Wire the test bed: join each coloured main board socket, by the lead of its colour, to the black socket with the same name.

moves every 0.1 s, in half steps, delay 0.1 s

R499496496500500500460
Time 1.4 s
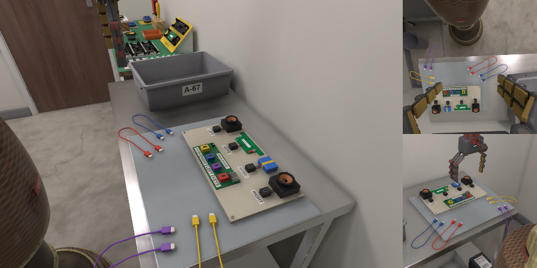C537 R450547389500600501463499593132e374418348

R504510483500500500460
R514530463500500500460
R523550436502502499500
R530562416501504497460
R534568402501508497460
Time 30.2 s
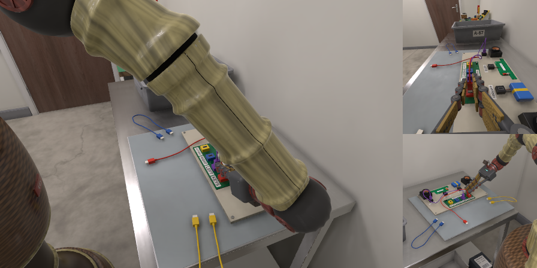C537 R514609364468549581593500537014e460504320

R501504491478500491500
R501504491472500489500
R501506491469500486500
R499510492470500488500
R498514494480500493500
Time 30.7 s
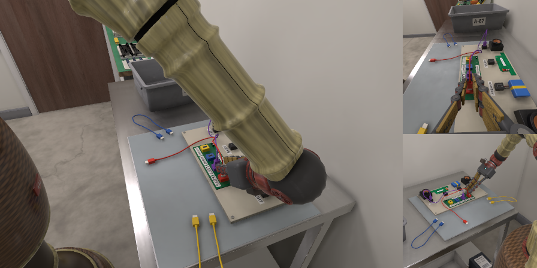C537 R514609363472565571593499537014e457493323

R497516497
R495516498496500500500
R495518498
R495518498
hold
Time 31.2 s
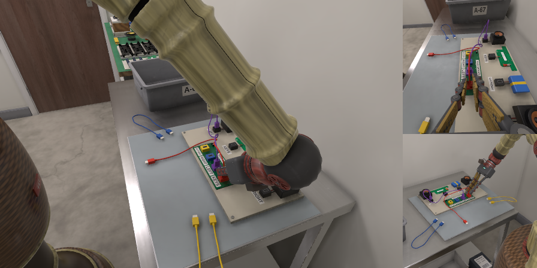C537 R514611362474571566593500537014e456490325

R496520500
R494522500
hold
hold
R496508501496500500510
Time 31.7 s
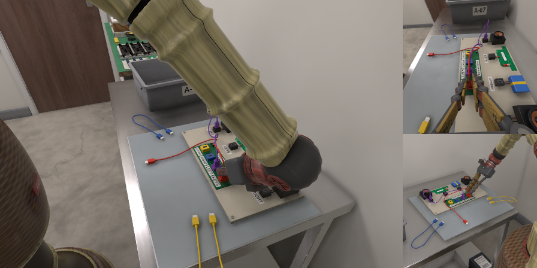C537 R515611362474571566593500537014e456491325

R498498501496500500508
R498496501
hold
hold
R498496501
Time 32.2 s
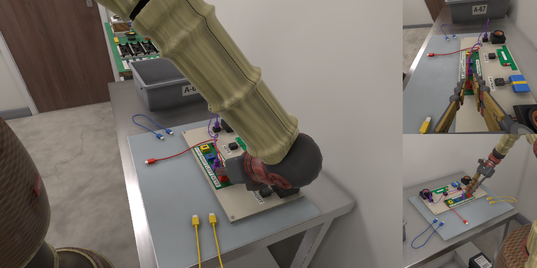C537 R515611362474571565593501537021e456490325

hold
hold
hold
hold
R506472481
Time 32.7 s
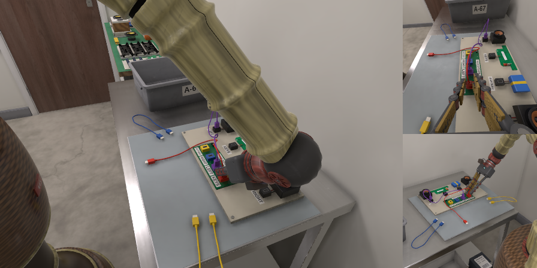C537 R514611362474572565593501537021e456489325

R511444462499498498507
R517418453499488498500
R510414458495476498500
R508424471492460496500
R503438486492446495500
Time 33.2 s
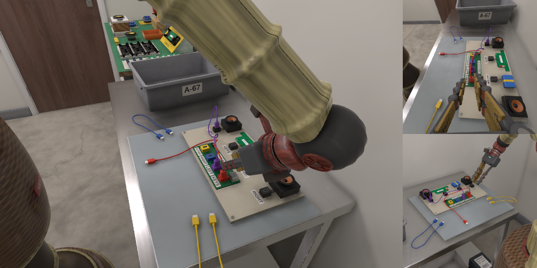C537 R518594352468574560588499548025e454483322

R497454499492438495500
R494458502491436493500
R491464504491436493500
R488464507492436490500
R484468508494434489500
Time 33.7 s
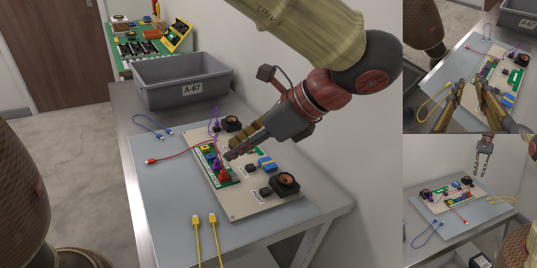C537 R517584352448580529549500587029e457484332

R485470510496434491500
R483474511498436490500
R481476511498438490500
R481474511500438487500
R480478514502436489500
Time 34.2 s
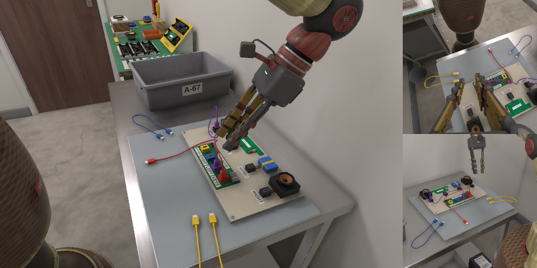C537 R513577354450586496491500600029e453476345

R477480513503436490500
R475482514505438490500
R475482514507438489500
R475484514507438491500
R473486514508438493500
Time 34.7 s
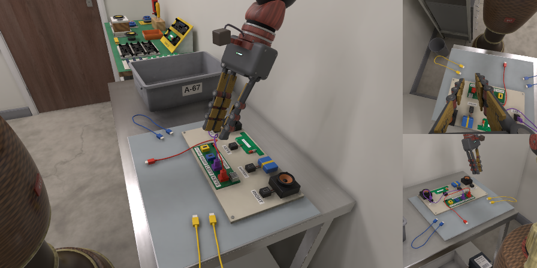C537 R508573357469592475437500578029e440460354

R473488512508438493500
R473490512511438494500
R473490512511438496500
R471492513511438496500
R471494513512438498500
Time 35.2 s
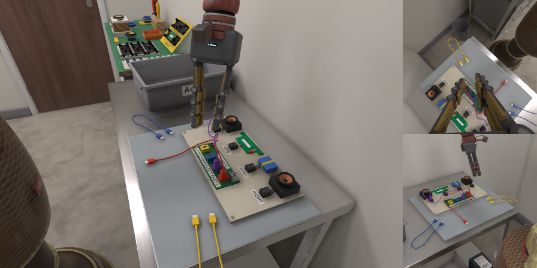C537 R501571361491595471405500530029e425446357

R469496514513438500500
R469498514511438502500
R469500514511438502500
R471502515512438504500
R469504514511438507500
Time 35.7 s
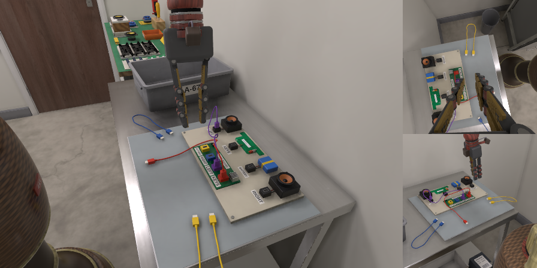C537 R493572365506598481404500472029e413436355

R469506514511438507500
R468508516511438507500
R468510518510436509500
R467514519508436510500
R467518519508438510500
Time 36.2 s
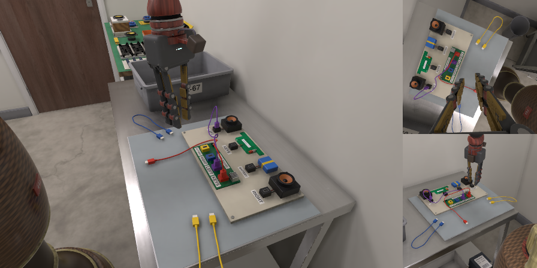C537 R485575370506600494436500423029e407433353

R465520522506438511500
R464526522504438511500
R460534526502438512500
R459542526503438514500
R457556529502442512500
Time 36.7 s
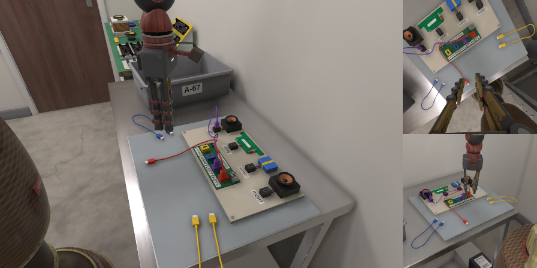C537 R475583377498600500489499401029e409435355

R458570531502450510500
R461586527500470506500
R467594521
R478584510
R488562502
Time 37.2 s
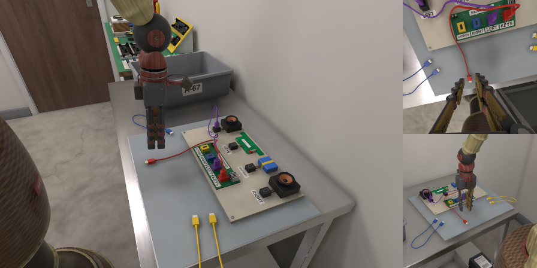C537 R465605384491600498518500402029e418446363

R496532500
hold
hold
hold
hold
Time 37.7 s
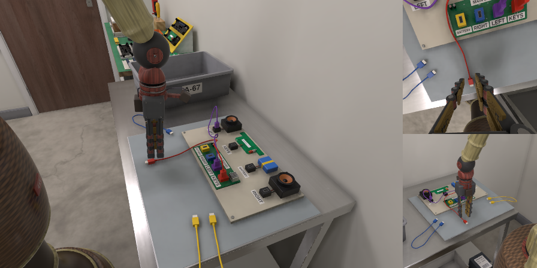C537 R465611384492600498518500402029e422451365

hold
R500498496
R502496495
hold
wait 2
R497506497
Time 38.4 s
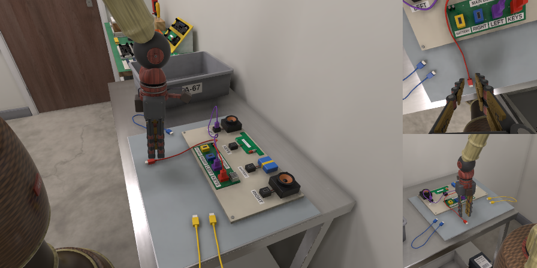C537 R465611384492600499518500402029e423451365

R494516496
R494520496502502499500
R495518498
R495518498
R497520497500500500471
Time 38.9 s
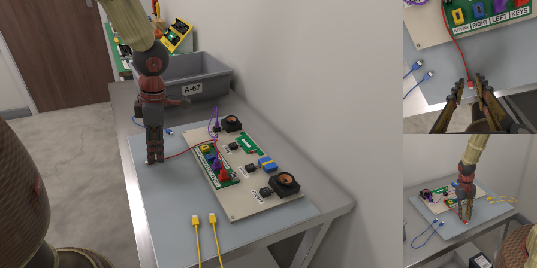C537 R464616384492600499517501401029e425453365

R499518498
R499512498
R499504498
hold
hold
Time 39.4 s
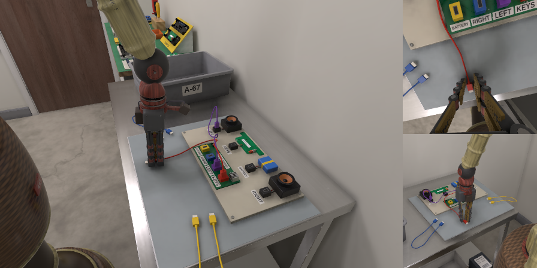C537 R464620383492600499517500401018e427457366

hold
Re517500511
Re517496511
hold
hold
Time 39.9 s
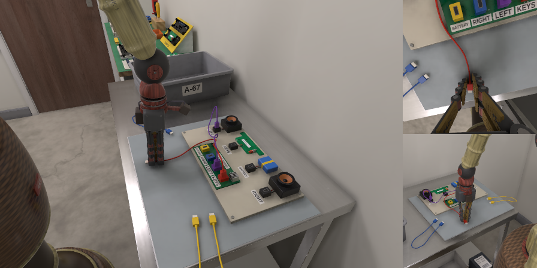C537 R464620384492600499517500401014e428456367

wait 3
R497498497
hold
hold
R502466499
R510434503499502498500
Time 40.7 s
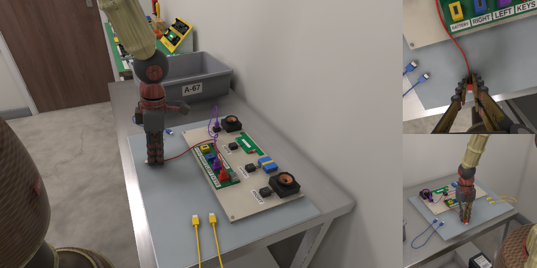C537 R464620383492600499517501401014e428456367

R521408505500510496500
R524402506500522496500
R528410507501540491500
R526430507500554487500
R522446509497560486500
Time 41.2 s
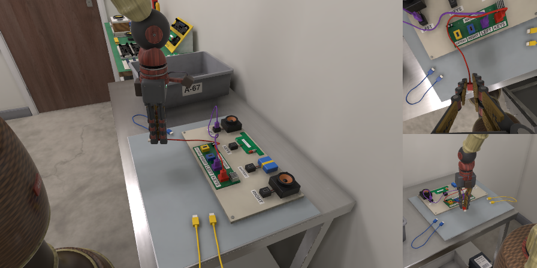C537 R469599385497600500500500400014e417442363

R520454507496560484500
R519460506494560485500
R517464506492560486500
R518470508493560488500
R520472507491562488500
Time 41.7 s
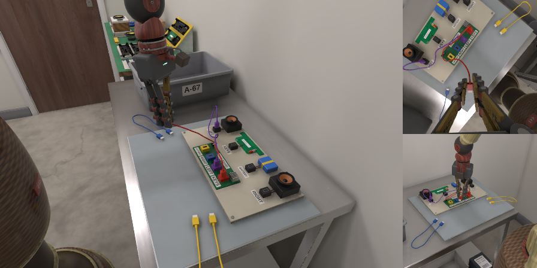C537 R475587387509599494447500415014e409437363

R519476506489562489500
R517478506488562490500
R518480508486560490500
R520482507486560492500
R519484506485562495500
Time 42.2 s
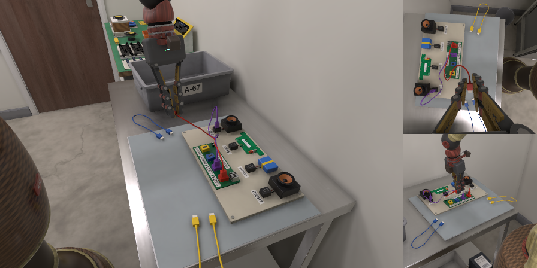C537 R480581390510597478410500457014e409439369

R521484505486562497500
R521488505486560497500
R521490505485560499500
R521490505485560501500
R522492502486560503500
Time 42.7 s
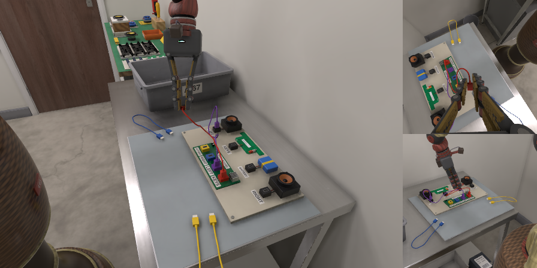C537 R486578393495592462401500513014e419448376

R522494502485562506500
R522494500486562508500
R522496500488560507500
R523496500490560508500
R523498500491560510500
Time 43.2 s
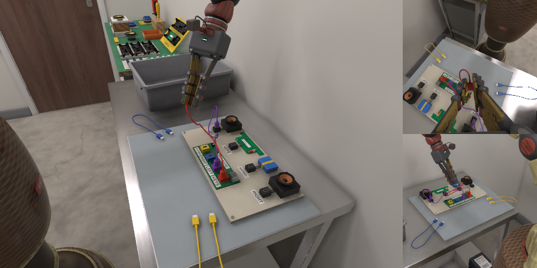C537 R492577394467586461423500564014e434463379

R523500498492560512500
R523504498494562513500
R523504498495562515500
R523504498497562514500
R523506498499562513500
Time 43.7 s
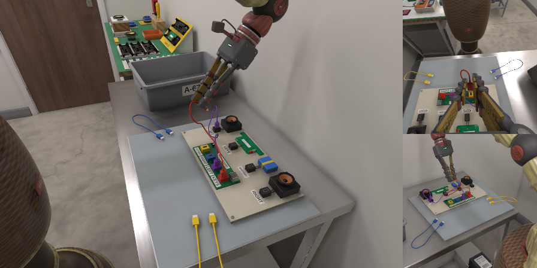C537 R499578395440578481470500595014e450482373

R522506496501562515500
R522508496504560516500
R523512498505562513500
R522512500505562513500
R522514500507562512500
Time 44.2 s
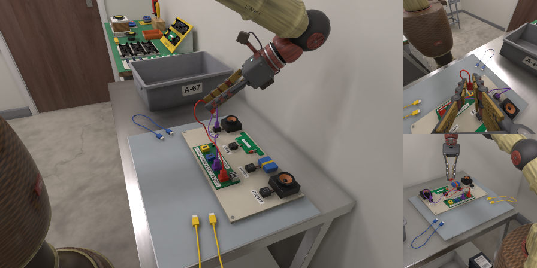C537 R506580395429568518525500597014e459495360

R524516502509562512500
R524520502511562511500
R525524503512562508500
R528530507514564508500
R529536508513560506500
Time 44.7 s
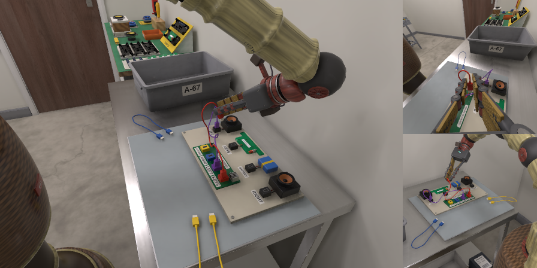C537 R513586396444557560573501568014e460495346

R532552511510546503500
R535564513505532502500
R528568513503518501500
R515560507
R505534502
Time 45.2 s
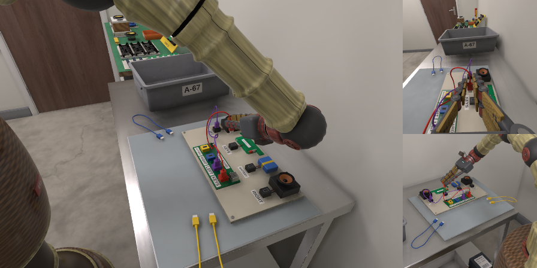C537 R522600398466549581592501538014e461502340

hold
hold
hold
hold
hold
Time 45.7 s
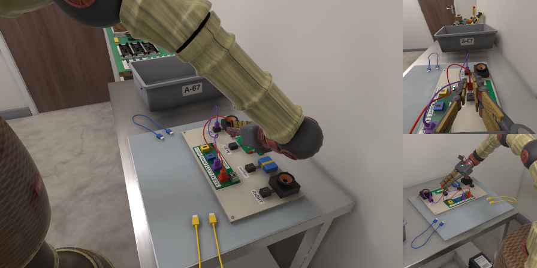C537 R523605399468549581593500537014e462506340

R497498503
hold
R497496503
hold
hold
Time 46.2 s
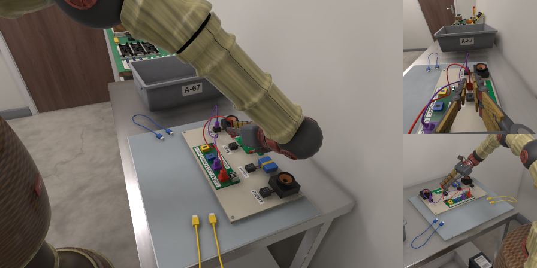C537 R524605399468549581593500537014e462506340

hold
R496510500499500498500
R495520498
R495520498
R497514499
R496508501
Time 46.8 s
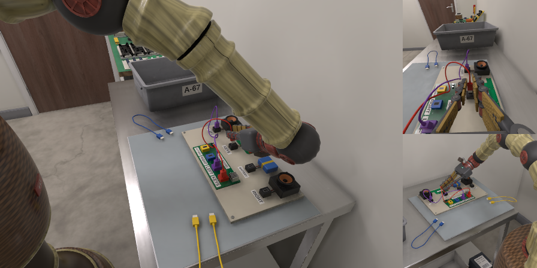C537 R523609399468549581593500537014e462509340

R496508501
R499506496493500498500
R500504494487500494500
R499504492478500491500
R500506489472500489500
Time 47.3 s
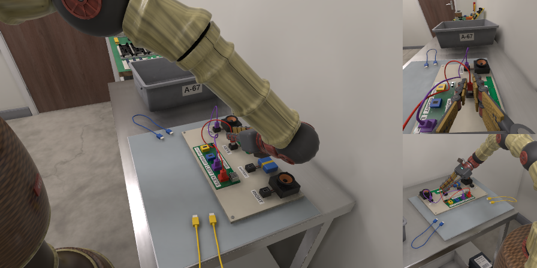C537 R523610399469552579593499537014e462508340

R500508489467498487500
R500510489470500488500
R500516489480500493500
R498520490490500497500
R498526490
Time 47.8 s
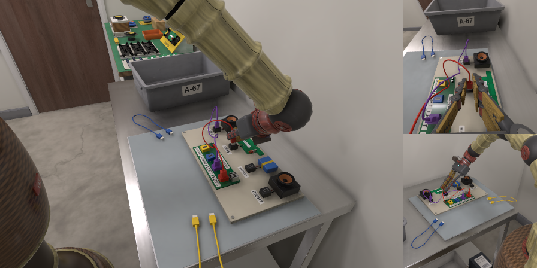C537 R524609398474570566593499537014e459496345

R496528491
R494524496
hold
R493520498
R492520501
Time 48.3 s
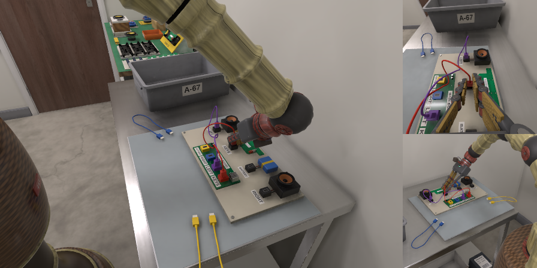C537 R524611397474571565593499538014e460498345

hold
hold
R494508500496500501510
R496498501496500500508
R496496501
hold
